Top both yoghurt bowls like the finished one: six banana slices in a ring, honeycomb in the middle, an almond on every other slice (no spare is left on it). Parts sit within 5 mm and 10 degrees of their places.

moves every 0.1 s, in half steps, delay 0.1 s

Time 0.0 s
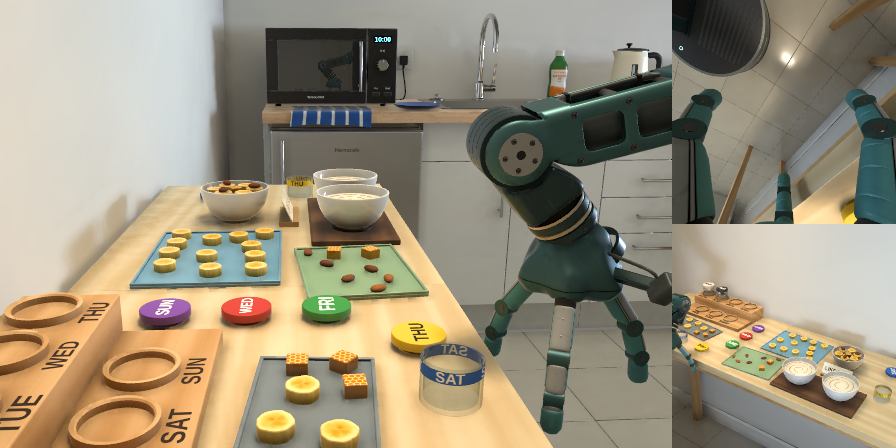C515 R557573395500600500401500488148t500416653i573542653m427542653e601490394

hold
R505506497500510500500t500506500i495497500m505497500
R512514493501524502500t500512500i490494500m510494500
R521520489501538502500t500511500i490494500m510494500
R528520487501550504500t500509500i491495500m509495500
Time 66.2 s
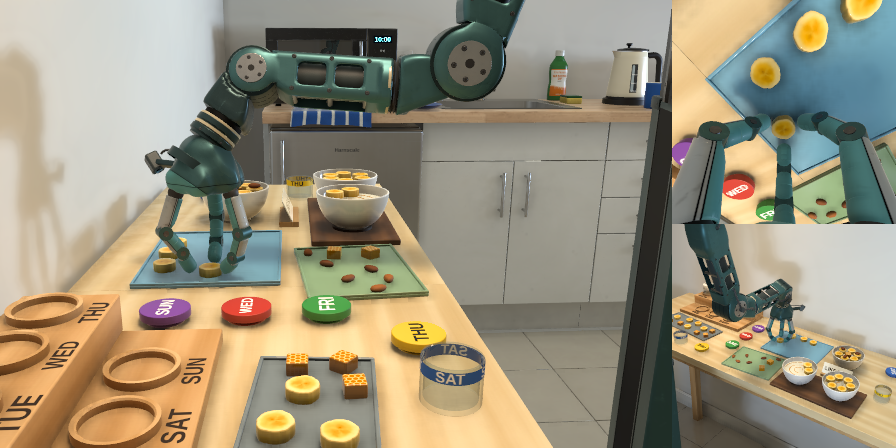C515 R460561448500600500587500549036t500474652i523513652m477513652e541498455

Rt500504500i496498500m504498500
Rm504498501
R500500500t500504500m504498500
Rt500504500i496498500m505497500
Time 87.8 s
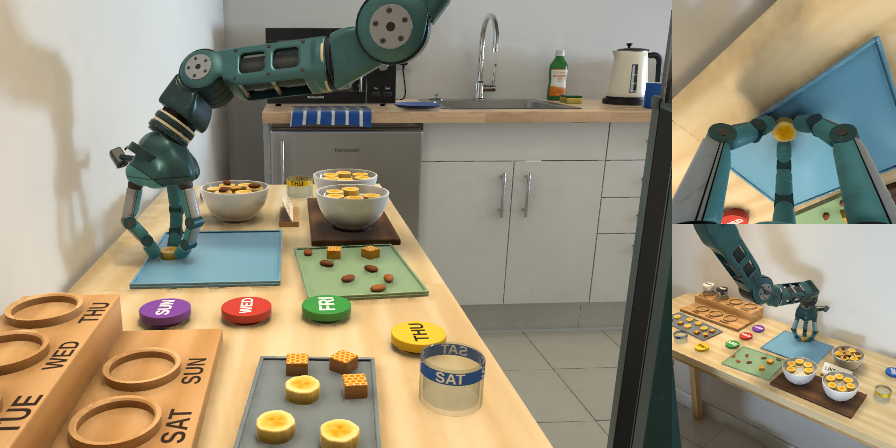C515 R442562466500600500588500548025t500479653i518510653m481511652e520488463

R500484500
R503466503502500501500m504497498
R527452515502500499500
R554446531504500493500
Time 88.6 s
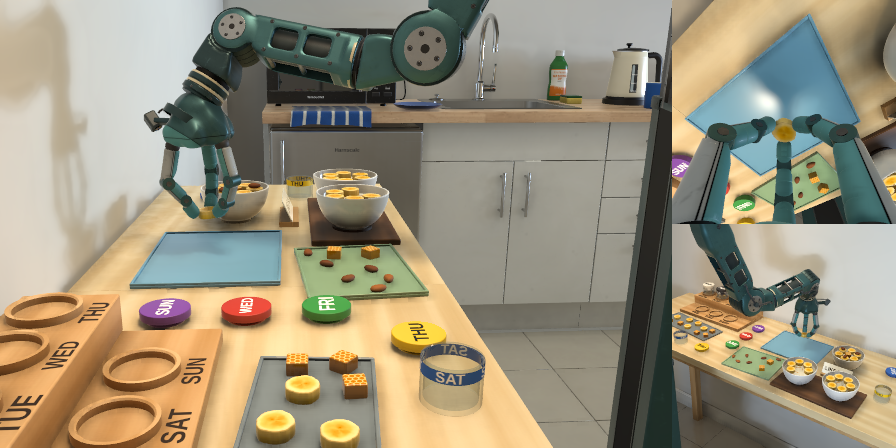C515 R457548475505600504588494548023t500480652i517510652m482510652e533495464

R616468568508500486500
R617474566508500486500
R618478569508500486500
R618484569508500486500
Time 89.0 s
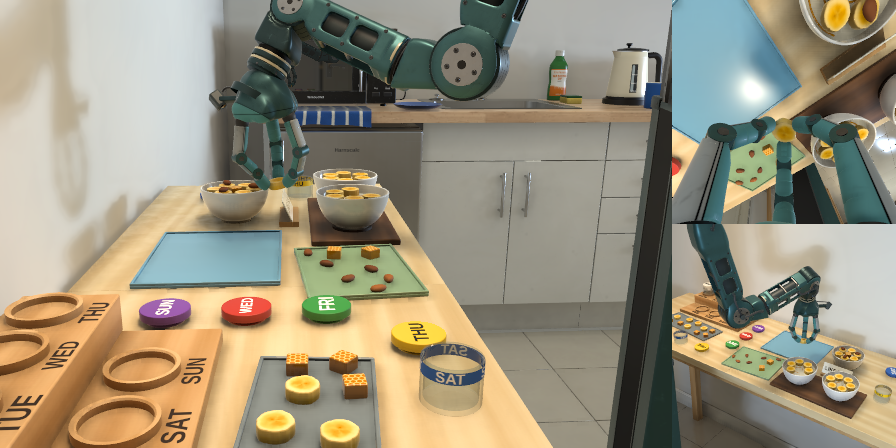C515 R481540489513599509587484547023t500480652i517510652m482510652e547499464

R615492566507500487500
R606500561507500487500
R588510550507500489500
R564516538504498491500
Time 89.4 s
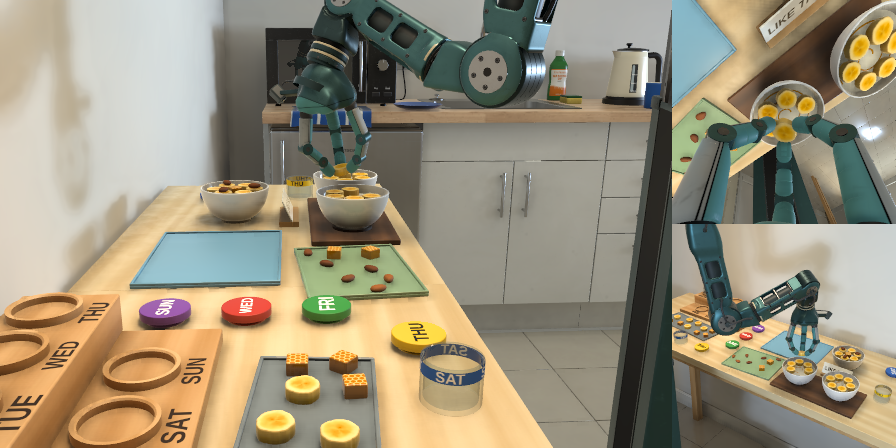C515 R505538502520597514585475546023t500480652i517510652m482510652e556501463

R534514519
R511506507t500503499i497498499m502498500
hold
R500500500m502498499
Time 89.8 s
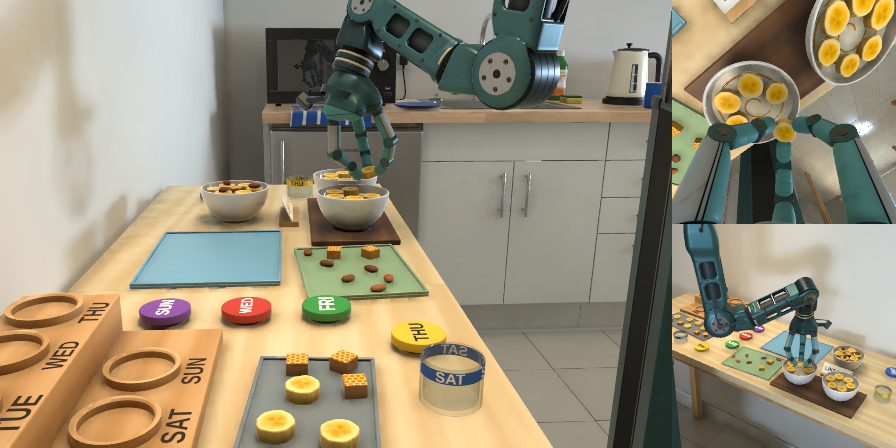C515 R514541507524596516584471546023t500480652i517510652m482510652e559502462

R500504500m503498499
R500516500
R500530500
R500534500
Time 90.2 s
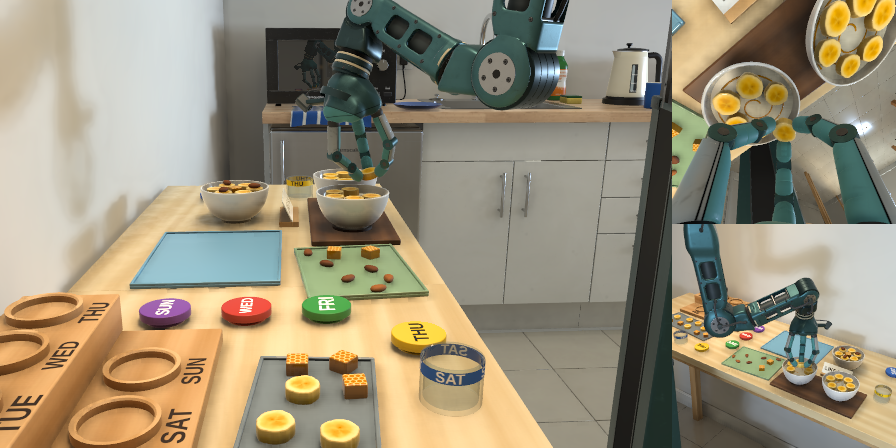C515 R514542507524596516584471546024t500480652i517510652m482510652e560502462

R500526500502500501500
R500516500
R500510500t500502499i498498499m502498499
Rt500501500i499499500m501499500
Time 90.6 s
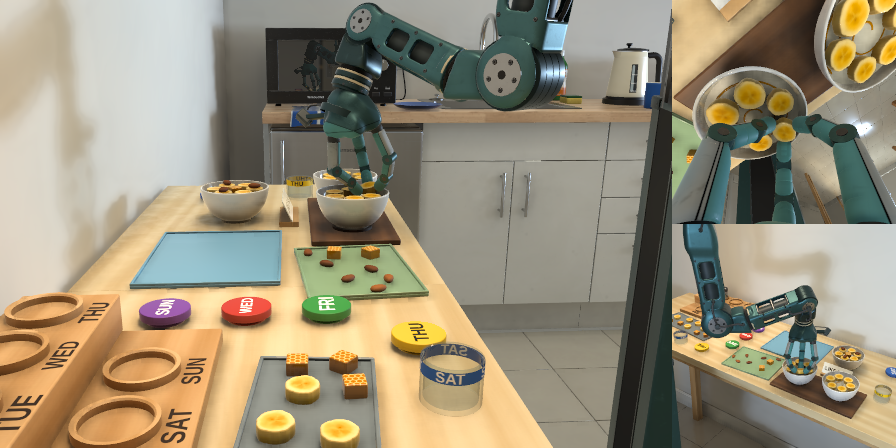C515 R514547507524596517584471546024t500480652i517510652m482510652e561502461

R500502500t500499500i501500500m499500500
Rt500499500i501501500m499501500
Rt500498500i502501500m498501500
Rt500497500i502501500m498501500
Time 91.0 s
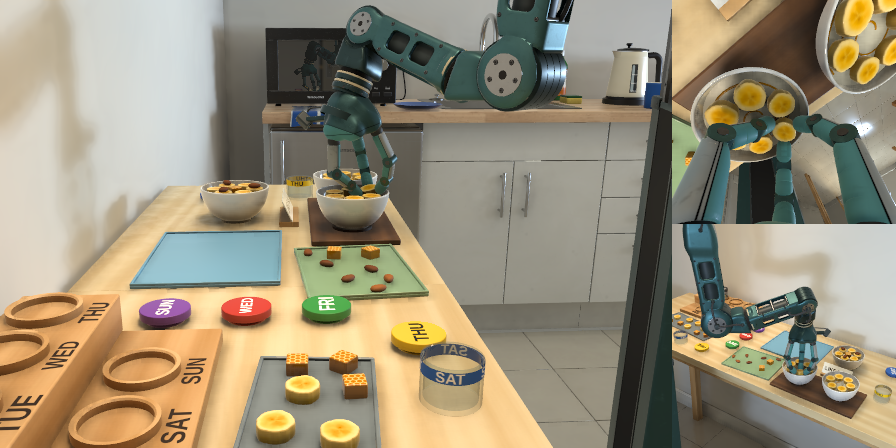C515 R514548507524596517584471546026t500479653i518511653m481511653e561502461

Ri502501500
hold
R500496500t500498500i502501500m498501500
R500482500t500498500i502501500
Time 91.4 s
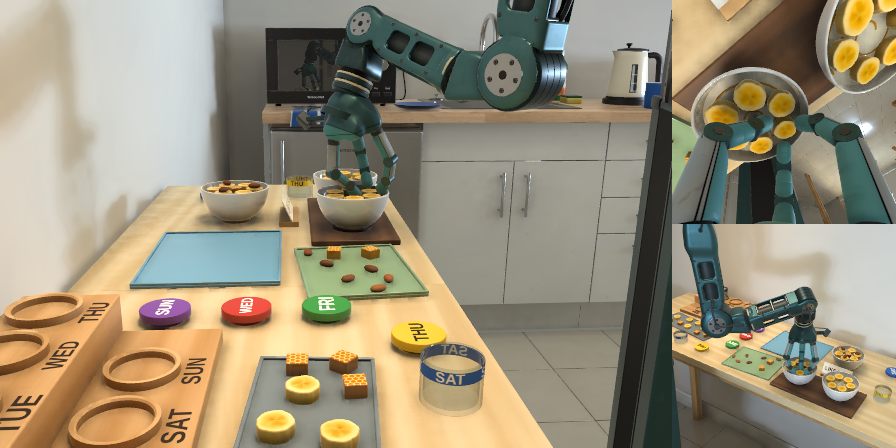C515 R514548507524596517584471546031t500476653i520512653m479512653e561502461

R500464500497502503500t500498500
R502438501487500519500t500496500i504502500m496502500
R503424503477500531500
R503446503483500526500
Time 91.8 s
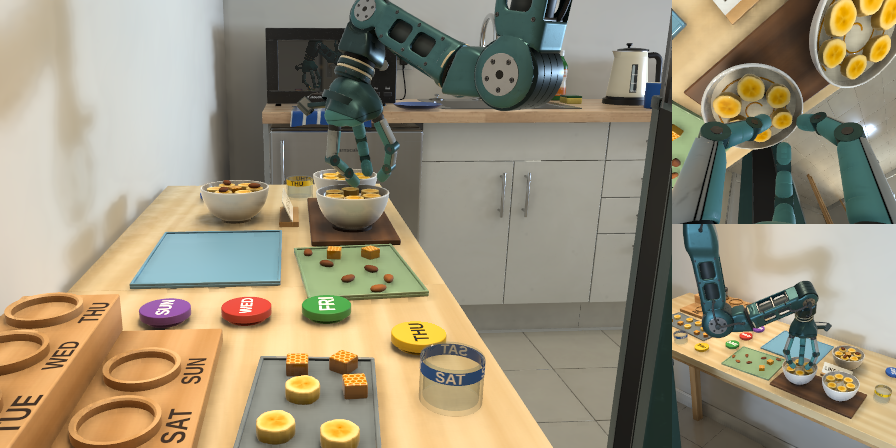C515 R514541507519597513585477547036t500473653i523513653m477513653e561502462

hold
R501498498
hold
hold
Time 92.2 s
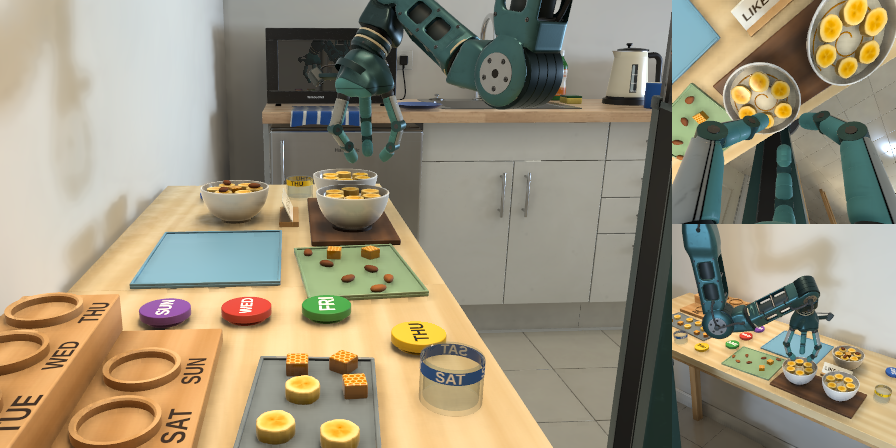C515 R514534507507600505587491548041t500471653i525515653m475515653e561502463

Rt500492502i507504502m493504502
Rt500475505i522513505m478513505
Rt500455502i537521502m463521502
Rt500455497i539523497m461523497
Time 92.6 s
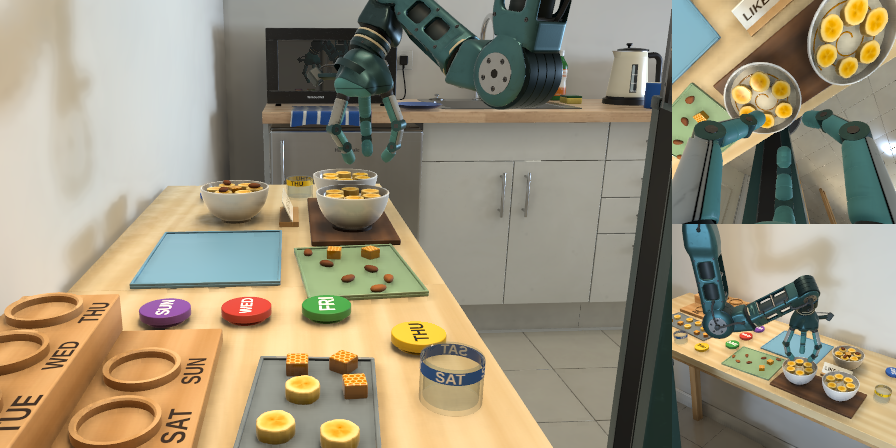C515 R514534507507600506587491548059t500462655i533519655m467519655e561502463

Rt500471495i528516495m472516495
Rt500486496
hold
hold
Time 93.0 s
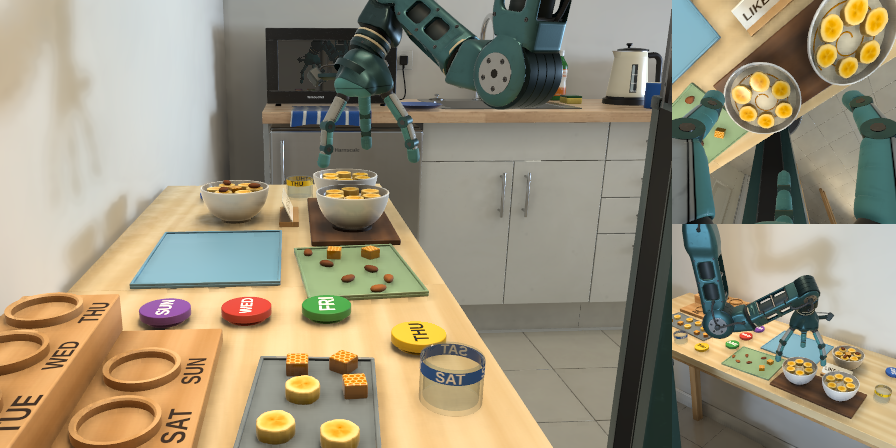C515 R514534507507600506587491548148t500417653i571541653m429541653e561502463

hold
hold
R482506483498506501500t500511501i496497500m504497500
R463512461497512503500t500514501i491495500m509495500
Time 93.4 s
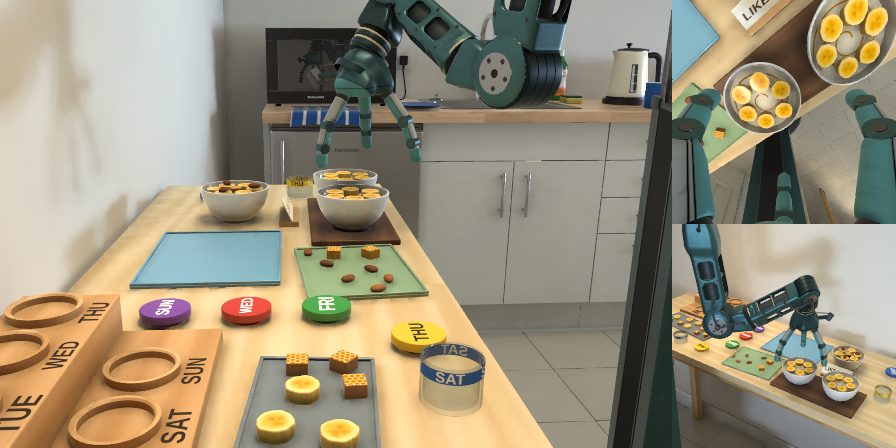C515 R514534507507600506587491548148t500415652i572542653m427542653e561502463

R441514435498520506500t500512500i490494500m510494500
R426512418498524508500t500507499i491495499m509495499
R422514411496526507500t500504499i491495499m509495499
R426514418496524507500t500504500i490494500m509495500
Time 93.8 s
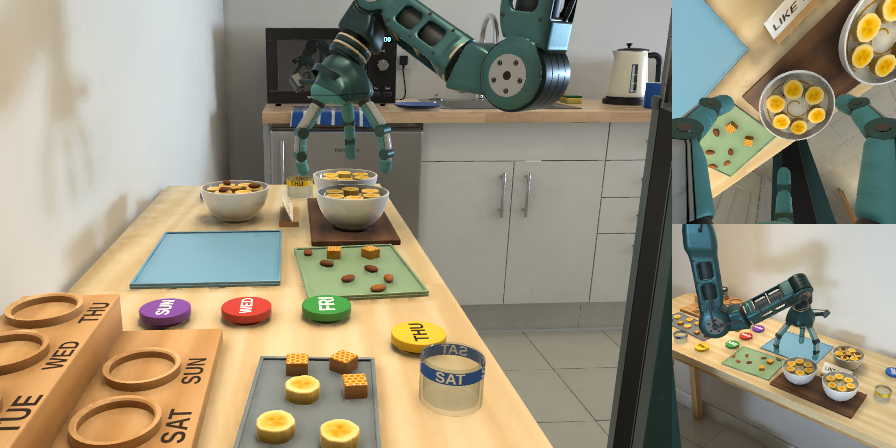C515 R503537495505600503593494537125t500430653i561535653m438536653e562502459

R439516432496520507500t500505500i489494500m510494500
R453516450497516505500t500507500i489494500m511494500
R474512472499510504500t500508500i490494500m510494500
Rt500508500i489494500m510494500
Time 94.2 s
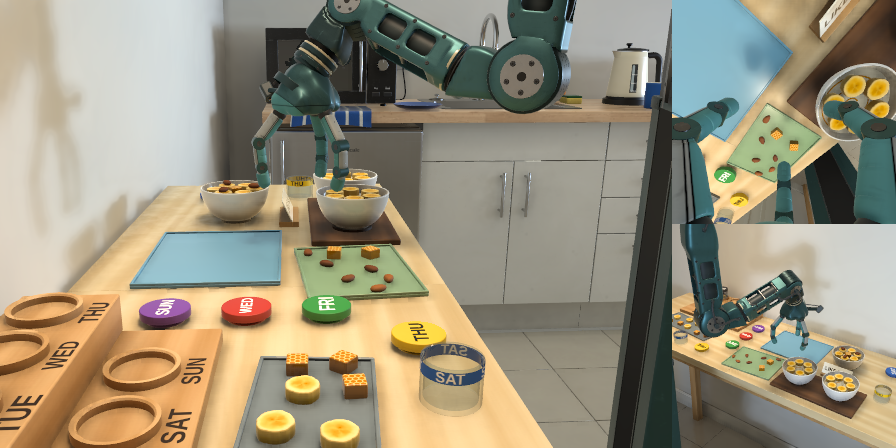C515 R490540481502600500597498523102t500436652i549528652m450529653e562502457

R500500500499500502500t500508500i489494496m510494497
Rt500508500i490494492m510494493
Rt500509500i490494487m510494489
Rt500510499i490494488m511494487
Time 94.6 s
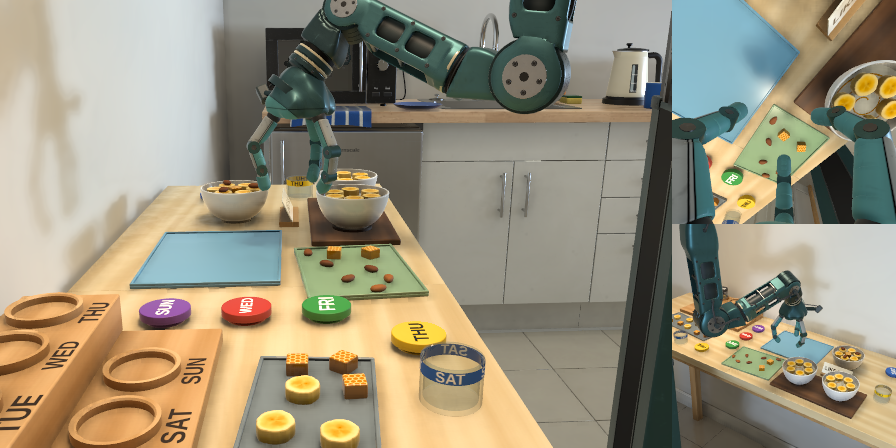C515 R489540480500600500598500521075t500446652i536521649m463521650e563502457

Rt500512494i491495492m510494491
Rt500512489i496497496m508495495 B496500504
Rt500512486i498499499m502499498 B484500516
Rt500512490i497498500m503498499 B469499530
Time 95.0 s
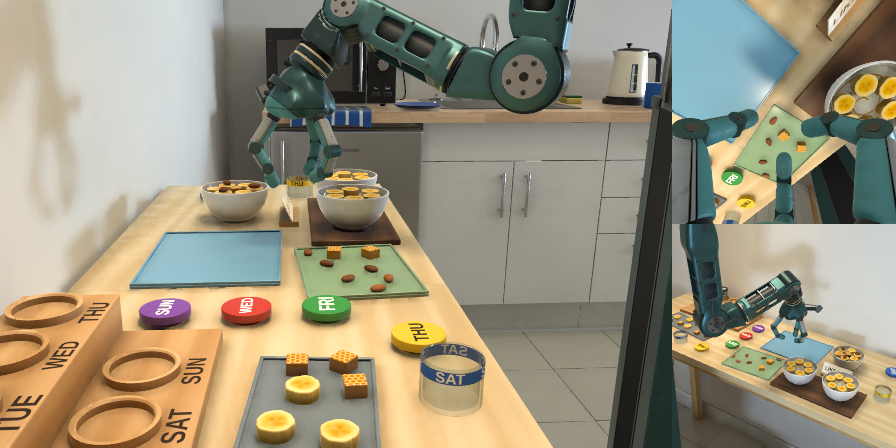C515 R489540480500600500598500521047t500461647i525514637m475514637e563502456

R507496496t500509495 B462499537
Rt500503501i499499500m501499500 B467499532
Rt500493503i499499500m501500500 B482500518
Rt500498499
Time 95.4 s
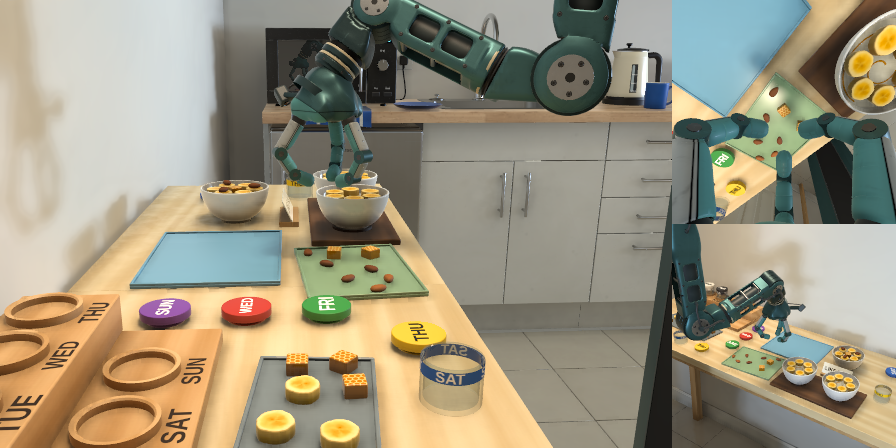C515 R500540467500600500595500530036t500473637i522513637m478513636e575502451

Rt500504497
Rt500509496i497498498m502499499
Rt500503499i500500499m500500501
Rt500501500i501500500m500500501
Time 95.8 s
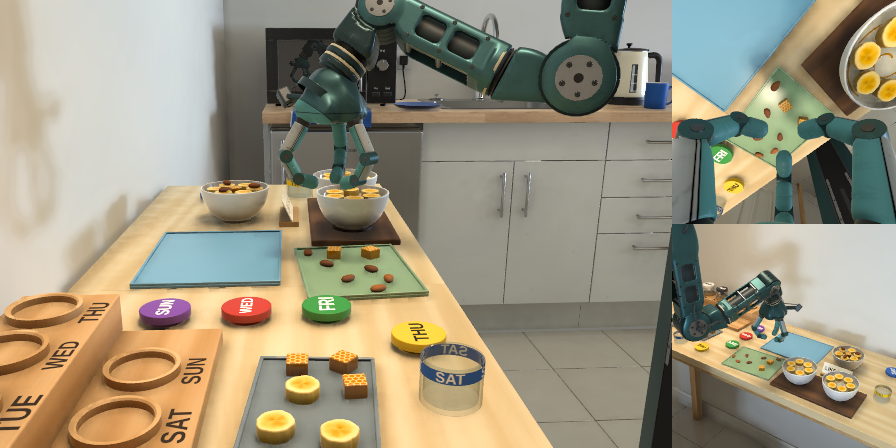C515 R499541467501600500595499531034t500474636i521512636m478513636e577502451

hold
hold
Rm500500499
hold
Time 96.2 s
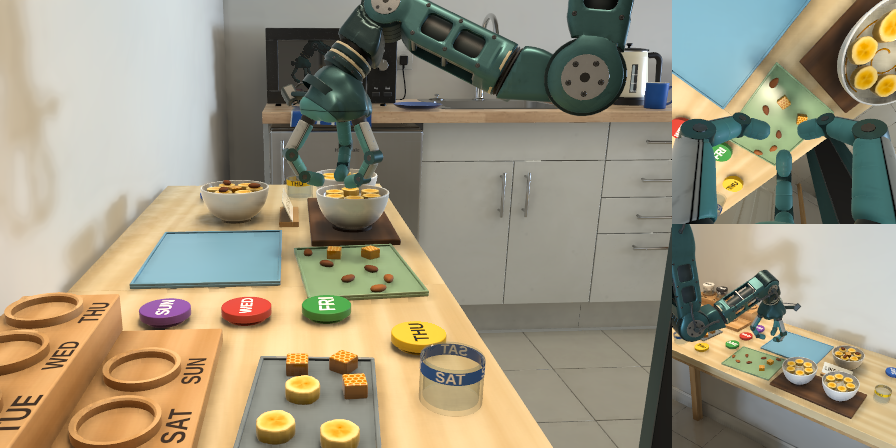C515 R501540466500600500595500531034t500474636i522513636m478513637e577502451

hold
R504514499500504500500
R504532499500508500500
R504556499500512500500
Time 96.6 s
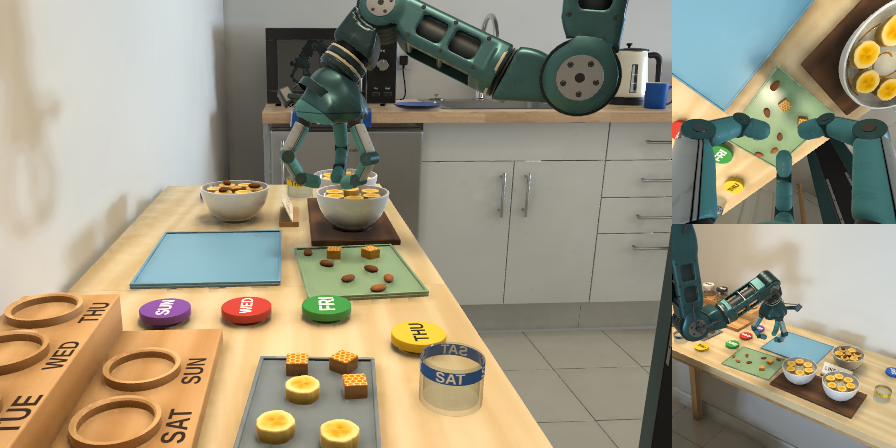C515 R500541466500600500595500530034t500474636i522513636m478513636e577502451

R502568501500516500500
R502564501500514500500
R500546500501510502500
R502524499501506502500
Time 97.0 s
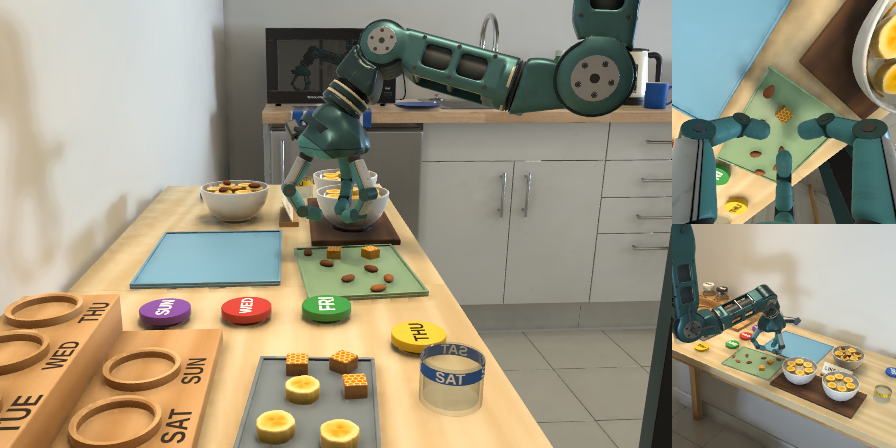C515 R501554466501600500598499521034t500474636i522513636m478513636e580502449

R502508499
hold
hold
R498514501
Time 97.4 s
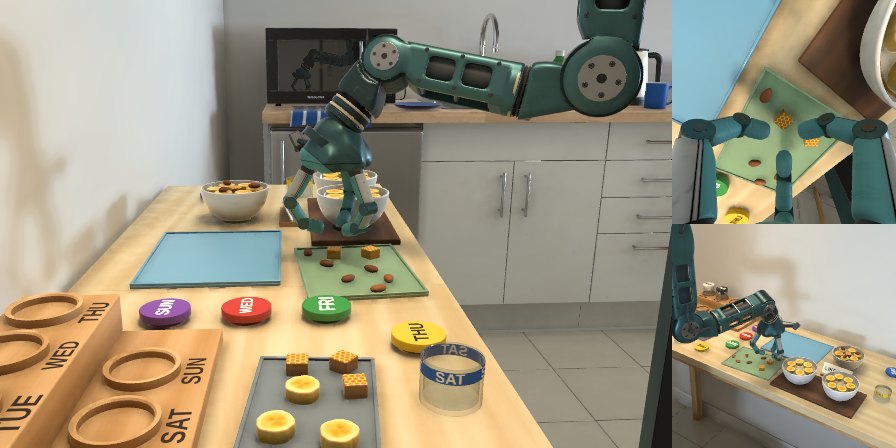C515 R501557466500600500598500518034t500474636i522513636m478513636e581502449

R498530501
R499534502
R500526500t500502500i498499500m502499500
R500518500i498499499m502499499
